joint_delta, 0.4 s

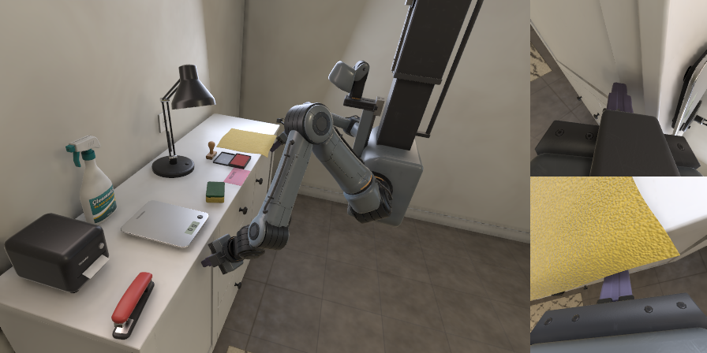R joints 45 76 -31 119 -73 -16 -51, 521 -372 743, 59 14 -79, -4 -98 -21, 0. L joints 142 14 127 121 56 -5 -148, 464 482 743, 66 -13 -74, 67 -33 66, 0. Torso joints 336. Base. Camera 156 1063 1439, 22 -83 -51, -95 -31 9

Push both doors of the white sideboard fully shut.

R434650517610601561552552 L542504430582535519413542 B500500500
